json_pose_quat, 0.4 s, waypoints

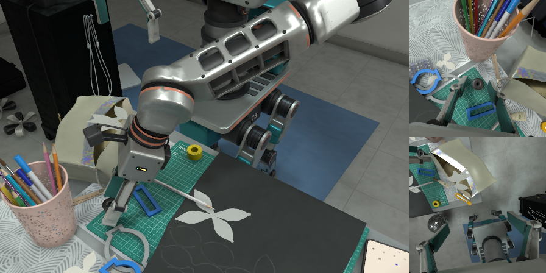R 493 41 224, 0 0 -100, 0 -100 0, 144. L 768 237 41, 32 -32 -89, -71 -71 0, 56. Camera 1041 653 619, -61 -44 -66, -59 81 0
{"right": {"position": [0.493, 0.041, 0.224], "rotation": [0.000, -1.000, 0.000, 0.000], "gripper": 0.144}, "left": {"position": [0.768, 0.237, 0.041], "rotation": [0.089, 0.898, -0.372, 0.216], "gripper": 0.056}}

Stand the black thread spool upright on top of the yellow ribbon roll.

{"left": {"position": [0.768, 0.236, 0.039], "rotation": [0.087, 0.898, -0.374, 0.216]}}
